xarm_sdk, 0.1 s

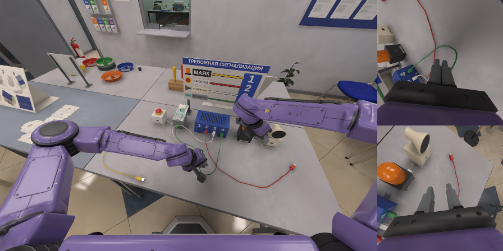R 446 -317 1006, -4 -57 -82, -86 -39 32, 32. L 377 -70 905, 21 -53 -82, -30 77 -57, 7. Base. Head 0 49. Camera 128 0 1457, 66 0 -75, 0 -100 0
right.set_servo_cartesian([445.9, -316.9, 1005.9, 158.8, -28.6, -55.2])
right.set_gripper_position(287)
left.set_servo_cartesian([377.5, -69.5, 904.6, -145.5, 0.1, -158.6])
left.set_gripper_position(61)
base.move(0.0, 0.0, 0.0)
head.move(0.0, 48.7)

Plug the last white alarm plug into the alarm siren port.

right.set_servo_cartesian([449.8, -283.3, 1004.5, 153.3, -27.1, -69.1])
left.set_servo_cartesian([397.0, -118.6, 912.1, -135.7, -0.2, -150.6])
left.set_gripper_position(4)
head.move(0.1, 48.7)
